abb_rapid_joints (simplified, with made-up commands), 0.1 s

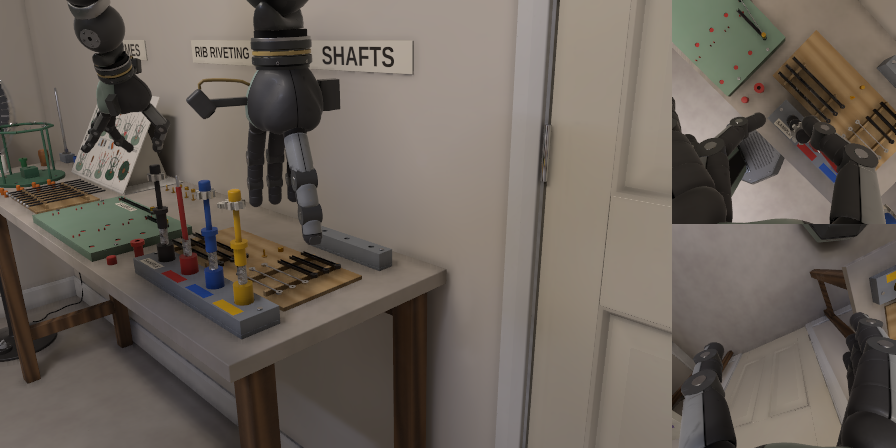R joints -39 133 22 112 -55 21 52, 483 -373 274, 0 0 -100, 0 100 0, 126, tips 0 -75 145, 23 74 147, 0 74 147, -23 74 147. L joints 126 9 -129 143 -70 3 3, 354 210 255, 18 41 -90, 89 -45 -2, 38, tips 0 29 145, 23 -102 129, 0 -27 147, -23 -99 133. Torso joints 834. Base. Camera 325 -989 465, 30 90 -32, 94 -33 -4
T_ROB_R: MoveAbsJ [-39.1,133.2,22.2,112.0,-54.6,20.8,51.8], v10, fine, tool0;
T_ROB_R: g_MoveTo 126.1;
T_ROB_R: Set_thumb [0.0,-75.3,145.1];
T_ROB_R: Set_index [23.0,73.6,146.7];
T_ROB_R: Set_middle [0.0,73.6,146.7];
T_ROB_R: Set_ring [-23.0,73.6,146.7];
T_ROB_L: MoveAbsJ [126.3,9.2,-129.2,142.9,-69.5,3.2,3.1], v10, fine, tool0;
T_ROB_L: g_MoveTo 38.0;
T_ROB_L: Set_thumb [0.0,28.5,145.2];
T_ROB_L: Set_index [23.0,-102.4,129.0];
T_ROB_L: Set_middle [0.0,-27.2,146.9];
T_ROB_L: Set_ring [-23.0,-98.7,132.6];
Set_torso [834.0];
Set_base [0.0,0.0,0.0];

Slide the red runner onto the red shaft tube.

T_ROB_R: MoveAbsJ [-39.2,133.2,22.2,111.9,-54.5,20.7,51.7], v10, fine, tool0;
T_ROB_L: MoveAbsJ [123.2,13.7,-130.4,144.1,-71.0,-0.2,2.7], v200, fine, tool0;
T_ROB_L: g_MoveTo 37.9;
T_ROB_L: Set_thumb [0.0,28.1,145.0];
T_ROB_L: Set_index [23.0,-102.5,128.9];
T_ROB_L: Set_middle [0.0,-27.3,146.8];
T_ROB_L: Set_ring [-23.0,-101.6,129.4];
Set_torso [834.9];
Set_base [0.2,0.0,0.0];
